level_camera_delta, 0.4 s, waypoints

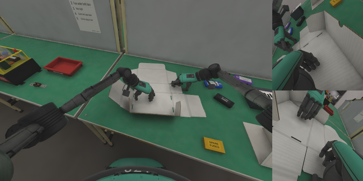R 276 526 445, -20 98 5, -95 -20 25, 29, tips 16 15 107, 16 76 108, 7 43 74, -10 40 66, -21 39 60. L 48 512 352, 1 100 1, -100 1 3, 64, tips 14 -2 124, 21 -82 125, 4 -79 125, -12 -80 121, -28 -82 109. Base. Head 0 46. Camera 529, 0 77 63, 100 0 0

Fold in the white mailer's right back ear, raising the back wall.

R490490502500500500485t500504499i500500500m500500500r500500500l500500499 L493519499499500503470t501478500i499515498m500501500r500500500l500501500 B500500500 E500500
